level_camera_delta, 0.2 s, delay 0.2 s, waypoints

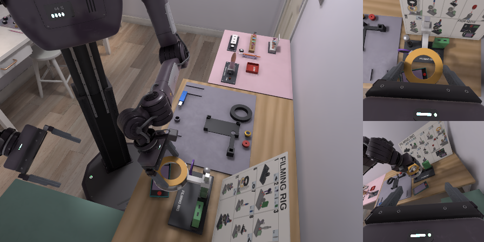R -290 542 324, 87 50 -7, -30 39 -87, 110. L -20 644 367, 45 89 -11, -27 2 -96, 101. Base. Camera 833, 2 75 66, 100 -3 0

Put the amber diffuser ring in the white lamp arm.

R500501500500500500500 L499501500502500504489 B500500500
